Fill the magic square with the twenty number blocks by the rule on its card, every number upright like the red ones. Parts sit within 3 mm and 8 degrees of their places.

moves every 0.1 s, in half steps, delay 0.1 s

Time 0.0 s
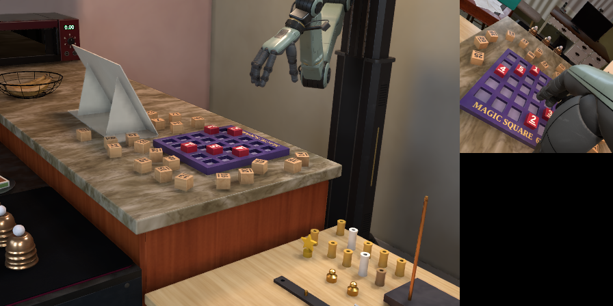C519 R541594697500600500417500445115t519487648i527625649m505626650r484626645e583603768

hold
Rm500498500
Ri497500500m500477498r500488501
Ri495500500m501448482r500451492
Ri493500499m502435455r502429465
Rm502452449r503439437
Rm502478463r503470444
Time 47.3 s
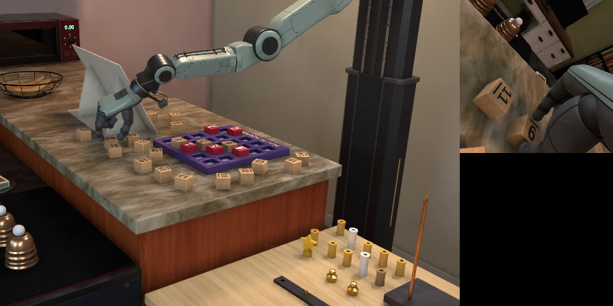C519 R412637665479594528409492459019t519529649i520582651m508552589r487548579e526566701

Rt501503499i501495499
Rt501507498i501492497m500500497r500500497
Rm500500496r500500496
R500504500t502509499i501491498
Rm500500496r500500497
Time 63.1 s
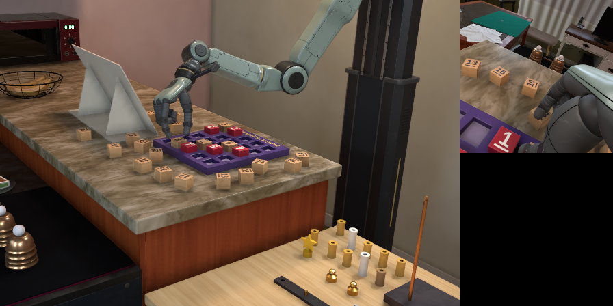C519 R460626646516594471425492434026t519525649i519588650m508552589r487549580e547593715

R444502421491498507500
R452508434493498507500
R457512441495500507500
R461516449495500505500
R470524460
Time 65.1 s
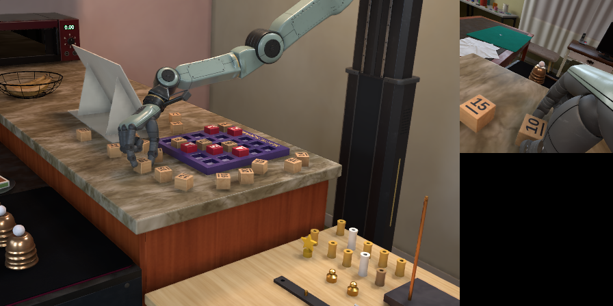C519 R442638620511593464428483433018t520531648i520583650m508552589r487549579e529569701

R500470500t501506499m500500496r500500496
R502464500t501507499i501494499m500500496r500500497
R500474500m500500496r500500497
Rm500500496r500500497
R500500500m500500496r500501497
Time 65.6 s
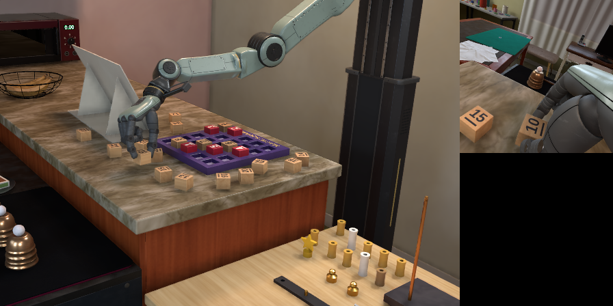C519 R442631620511593464428483433017t520532649i520583650m508552582r487549573e530572702

hold
R500498500
R500488500m500501499r500501498e500490500
R500474500e500474500
R500466502e500464500
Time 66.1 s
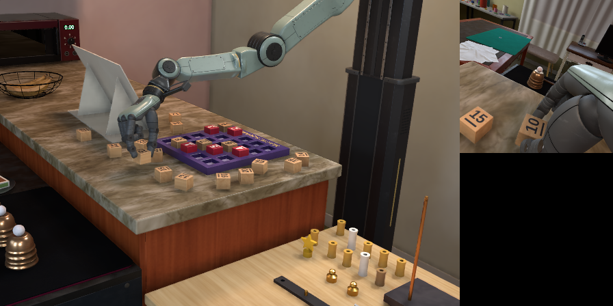C519 R442630620511593464428483433017t520532649i520583650m508553578r487550570e530569702

R502468502e500466500
R502480500e500478500
Re500492500
hold
hold
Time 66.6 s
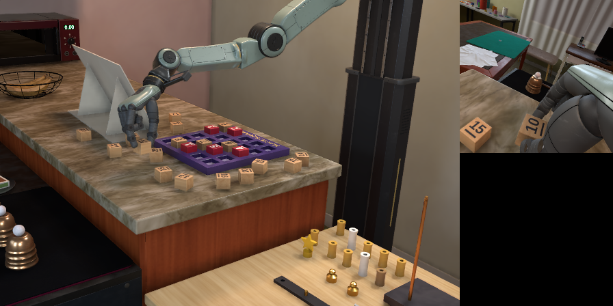C519 R442624620511593464428483433017t520532649i520583650m508553578r487550569e530564702

hold
R502500502
R513498506500506500500
R523498509500514500500
R534498511500520500500
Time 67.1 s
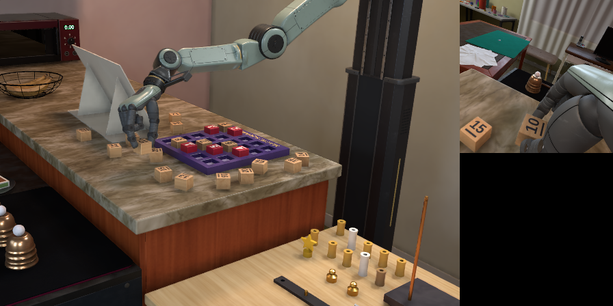C519 R444624621510593464426483435017t520532649i520583650m508553578r487550569e535571704

R540498513500522500500
R545500516500524500500
R545498516500526500500
R545498516502526498500
R555500520502532498500
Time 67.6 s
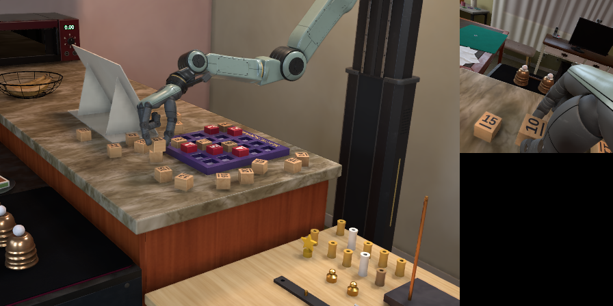C519 R455623625501593462413483454017t520532649i520583650m508553578r487550569e553587708

R570500522502538498500
R578500525502542500500
R583498527500546500500
R587500528500550498500
R589500530502552498500
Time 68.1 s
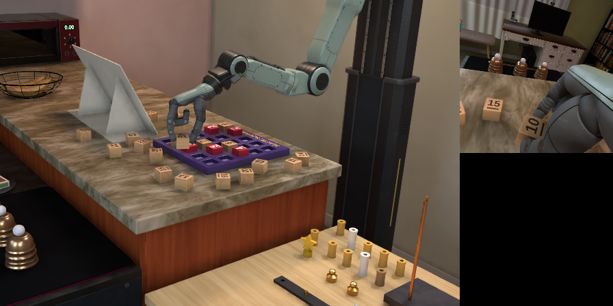C519 R474623633488592464402483491017t520532649i520583650m508553578r487550569e576599714

R593500531504556497500
R599500532502558498500
R606500534502562498500
R608500535502564498500
R608500535501564496500
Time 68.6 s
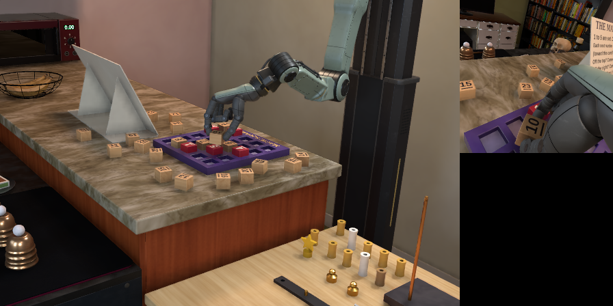C519 R500622643471592475412484544017t520532649i520583650m508553578r487550569e591602716

R599508532501560496500
R583526527503550495500
R561540518503536495500
R533544507503520495500
R512536502
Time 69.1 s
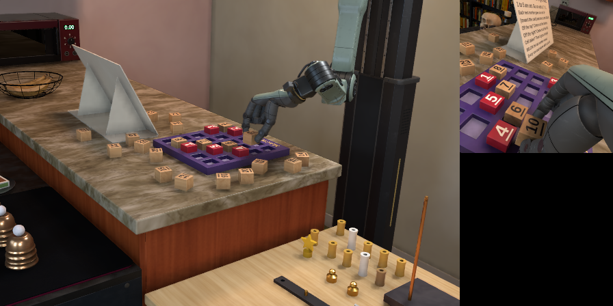C519 R522628651464593489440485579017t520532649i520583650m508553578r487550569e595602713

R502518500502502498500
hold
R500500500
hold
hold
R500502498500500498500
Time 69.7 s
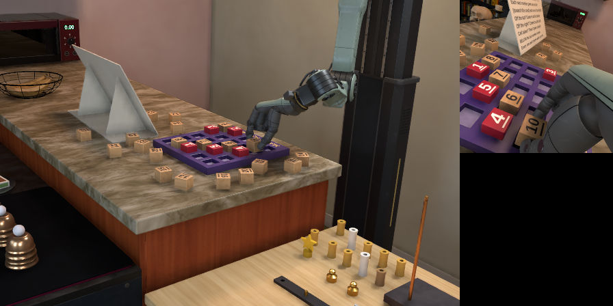C519 R523631651464593491441485580017t520532649i520583650m508553578r487550569e594602713

R500504498t502507499
R500510500
R500514500
R500512500
R500508500
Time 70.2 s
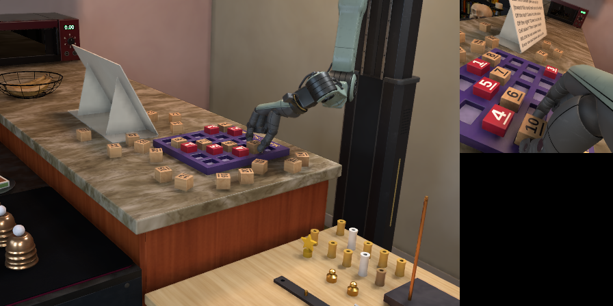C519 R523633651465593491441486580017t521532649i520583650m508553578r487550569e594602713

hold
hold
R500504500t500504499i500496499
Rt500501500i500499500
R500506500t500499500i500501500
hold
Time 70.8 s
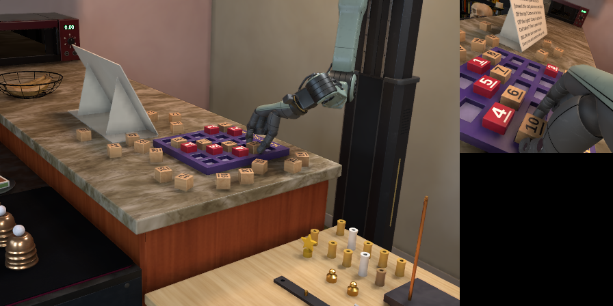C519 R523634651465593491441486580017t521532649i520585650m508553578r487550569e595602713

Rt499498500
R500502500t499497500i500500499
R500498500t499493500i500503500
R498490500t498490500i500504500m500499505r500499504
R496474501500498500500t498490500m500500507r500499506
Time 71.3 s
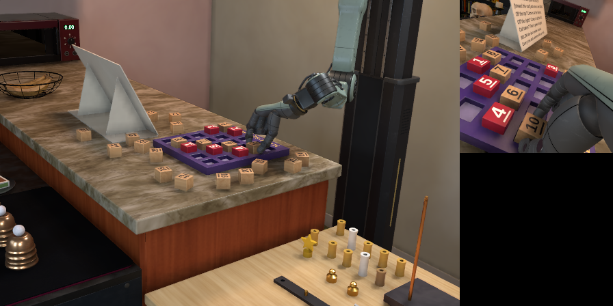C519 R523634651465593491441486580022t521529649i520587650m508553578r487550569e594602713

R490462501500496500500t499497500i500501500m500500507r500498508
R466466501504488497500t499501500i500498500m500500506r500499506
R435476499505478495500m500500505r500499504
R405486497507468493500m500500503r500500502
R387494498511460492500m500500502
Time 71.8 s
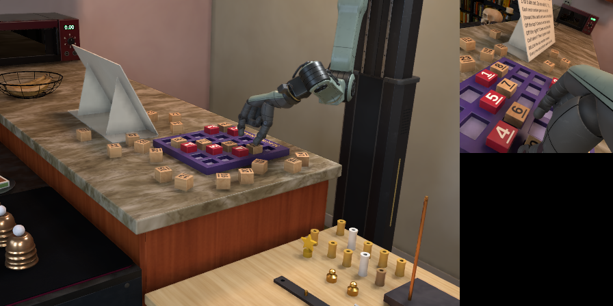C519 R515626651468594490434486573027t520524649i520588650m508552588r487548578e592601712

R379498499511458492500r500500501
R377498499511458494500
R377498499512456496500
R379500499512456498500
R379500499512458498500
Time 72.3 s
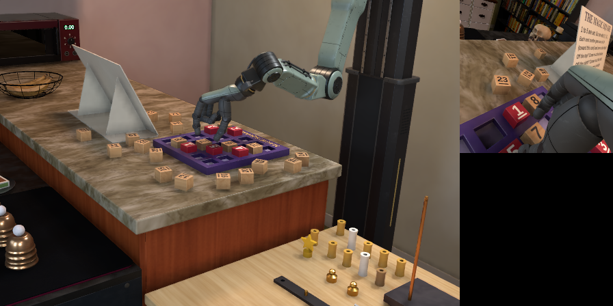C519 R480626650481598491408486537027t520524649i520588650m508552589r487548580e575597709

R378500497512458498500
R378500497512456500500
R380502497512456502500
R389506498511460505500
R397512498509464505500
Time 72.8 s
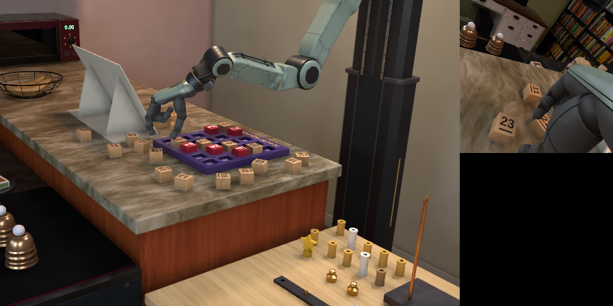C519 R450626649485599496401485500027t520524649i520588650m508552589r487548580e558588705

R409514497509468505500
R423514497507472505500
R435514497505476503500
R441516498505478503500
R449518499505482503500
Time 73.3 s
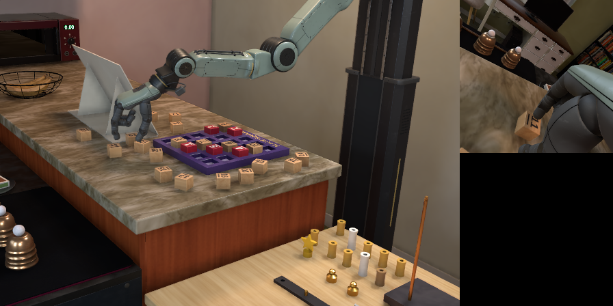C519 R425630649483599501407484468026t520524649i520588650m508552589r487548580e535570702

R464520499503486504500
R482512499
hold
hold
hold
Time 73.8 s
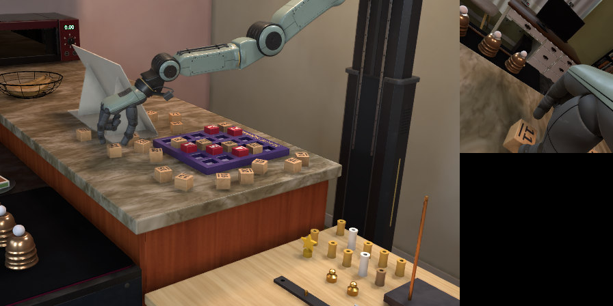C519 R418633649481598501410483460026t520524649i520588650m508552589r487548580e530563702

hold
hold
R500502498
hold
R502500500
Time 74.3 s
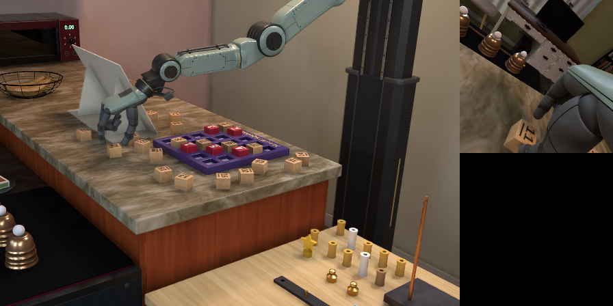C519 R418633649481598501410483460026t520524649i520588650m508552589r487548580e530563701

hold
hold
R500504500
R500516500t500504500i500496500
R500528500t500505500i500495500
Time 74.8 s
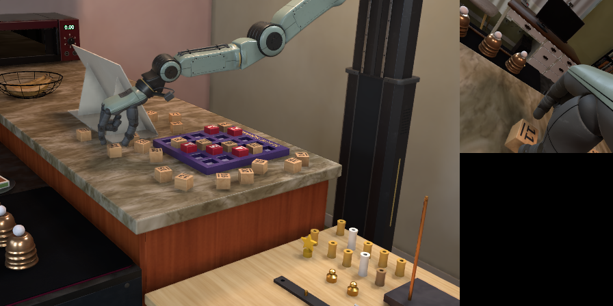C519 R418633649481598501410483460026t520524649i520588650m508552589r487548580e530563702

R498522500500500502500t500505500i500495500
R498508500t500505500i500495500
Rt500504500i501495500
Rt500501500i500498500
Rt500504499i500494499m500500498r500500498
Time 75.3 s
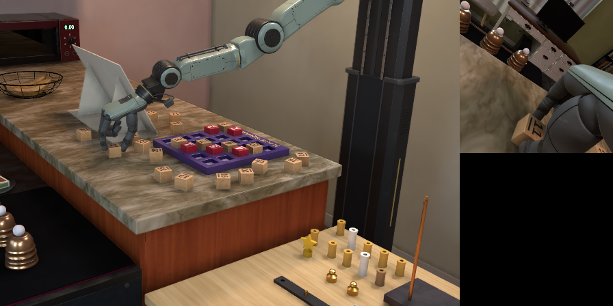C519 R418637649480598501410482460018t520530649i520582651m508552589r487548580e528561701

Rt500506498i500493498m500500496r500500496
R500494500t500508498i501491498
R500486500m500500496r500500496
R500472500t501508499i501493499m500500496r500500497
R500462500m500500496r500500497
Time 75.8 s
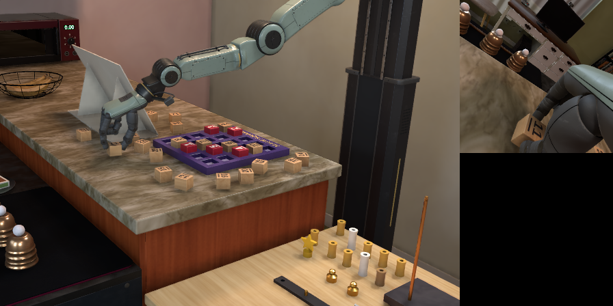C519 R418635649480598501410482460018t519530649i520581650m508552584r487548574e530563701

R500474500m500500496r500501497
R500492500
R500500500m500501497r500501497
hold
R502498502500498500500
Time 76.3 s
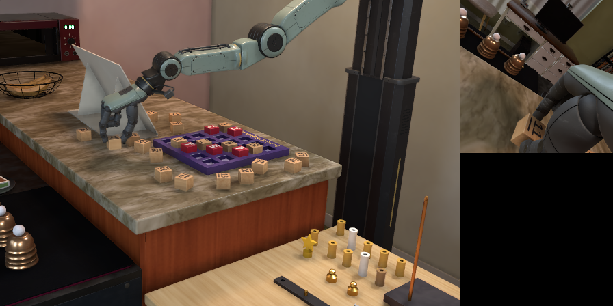C519 R418631649480598501410482460018t520530649i520581650m508553579r487549571e530564702

R516486502500492500500m500500499r500502499
R533476503500486500500
R547476505500480500500
R557478506500474500500
R564482507500472498500
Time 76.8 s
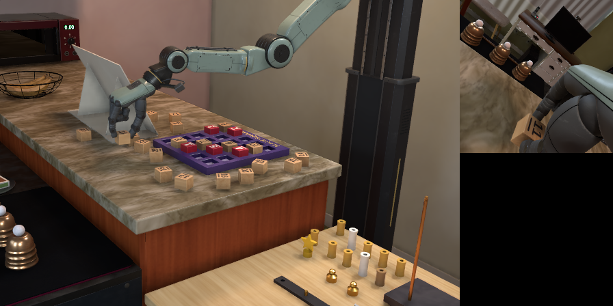C519 R426627649480598499416482449018t520530649i520581650m508553578r487551569e537573706

R572484508500468498500
R588486510500458498500
R605488512502452498500
R615494512502448498500
R619498514500446498500
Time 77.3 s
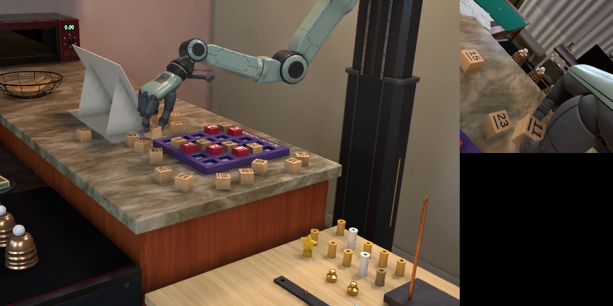C519 R453622652482598492444483419018t520530649i520581650m508553578r487551569e554590717

R619502512500444498500
R619502512501444496500
R619502512501444496500
R619502512499446496500
R619502512499446496500
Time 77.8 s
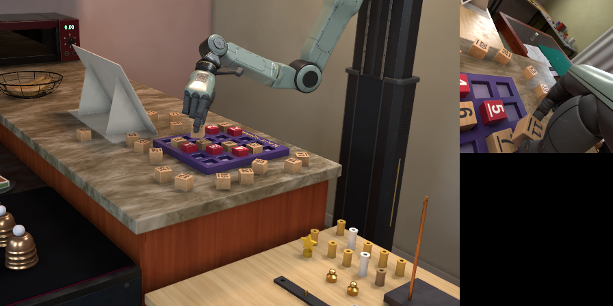C519 R486622655488598484491483402018t520530649i520581650m508553578r487551569e567597724

R619502512502444498500
R619502512502444498500
R617502510501444496500
R617502510501446496500
R608508509501450496500
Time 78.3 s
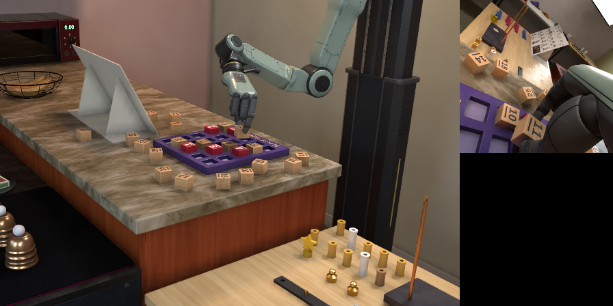C519 R519622658497598481541484410018t520530649i520581650m508553578r487551569e577601726

R586522508502460498500
R557534506502472498500
R529540502
R508536501499496496500
R500518500500498498500
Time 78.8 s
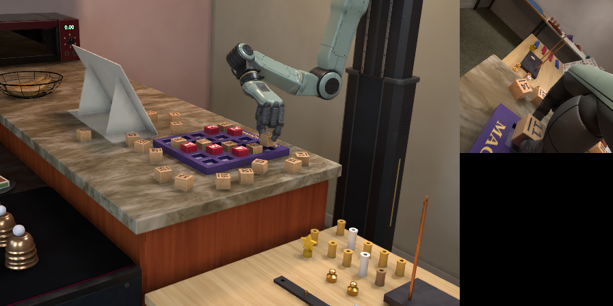C519 R532630660502598481559484421018t520530649i520581650m508553578r487551569e583603728

hold
hold
R500500500
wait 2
R498500500
R498502502
R500508502
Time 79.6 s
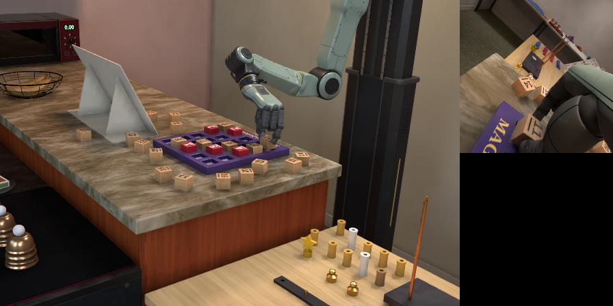C519 R532631660502598481559484421018t520530649i520581650m508553578r487551569e583603728

R500512500
R500512500
R500512500
hold
hold
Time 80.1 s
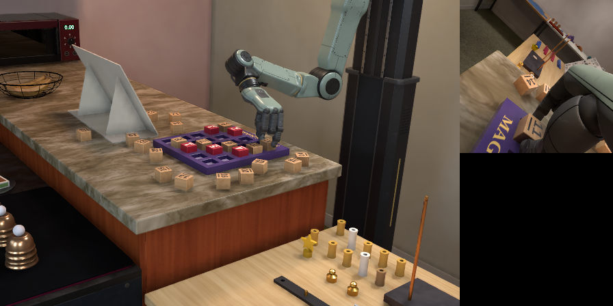C519 R532634660502598481559484421018t520531649i520582650m508553578r487551569e584603728

R500504500t501504499i501495499
Rt500501500i500499500
Rt500499500i500501500
hold
Rt500498500i500501500
hold
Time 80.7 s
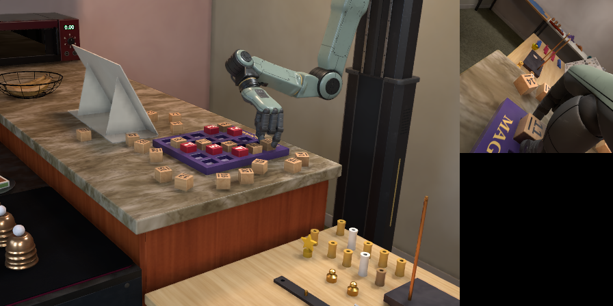C519 R532634660502598481559484421019t520530649i520584651m508553578r487551569e584603728

R500498500t500495500i499503499
R500490500t500492500i499505499m500499504r500498504
R496476501500502500500i500504499m500500507r500499506
R486462502500506502500t500498500i500501500m500500507r500499507
R460456500498516502500t500501500m499500507r500499506
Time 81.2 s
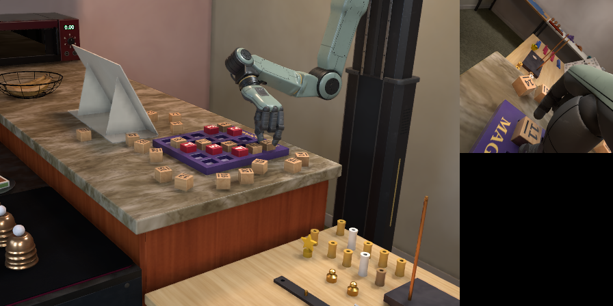C519 R532631660502598481559484421028t520524648i519588650m508552581r487550572e583603728

R435454499501526504500r500499505
R415450500501534506500m500500503r500499503
R401442500501540506500m500500502
R397438500503542506500
R397438500503542508500
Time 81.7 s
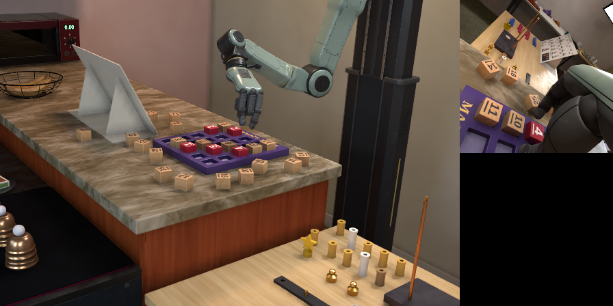C519 R510616660492598483533487407027t520524648i520588650m508552589r487549579e570599725

R399440498503540508500
R399440498505540507500
R397438498505542507500
R397438498505542507500
R397438498505542507500
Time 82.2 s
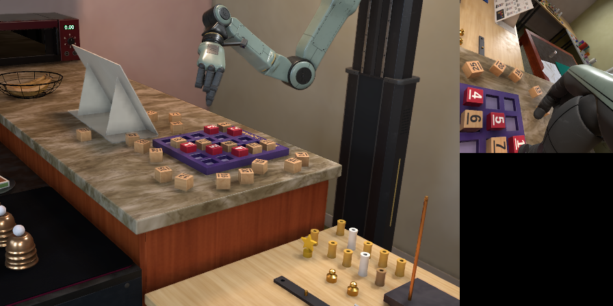C519 R481599660482598492496491400026t520524648i520588650m508552589r487549579e554590719

R396438496505542505500
R396438496507542505500
R395438497507542507500
R395440497507540505500
R396438496507540505500
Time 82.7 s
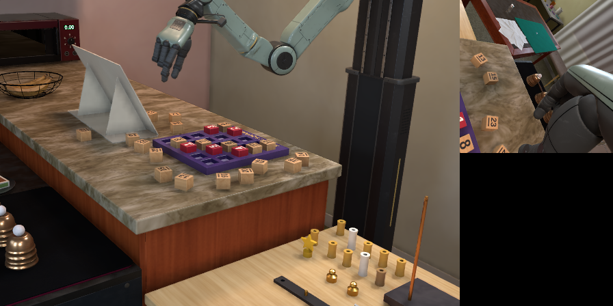C519 R455584660478597505461496408026t520524648i520588650m508552589r487549579e540578713

R395438497507542505500
R396440496507540505500
R405448497506536503500
R413460496506534503500
R431468496506528503500
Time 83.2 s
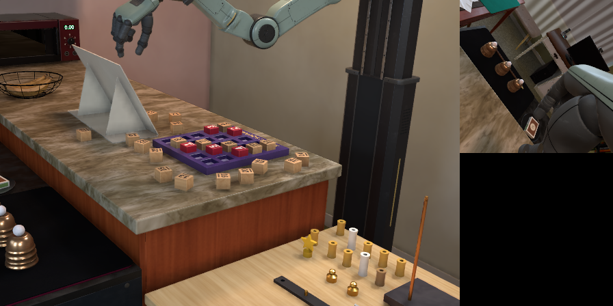C519 R425567660482596519428500431026t520524648i520588650m508552589r487549579e521550702

R453474497505518503500
R473486498503510504500
R492496499
hold
hold
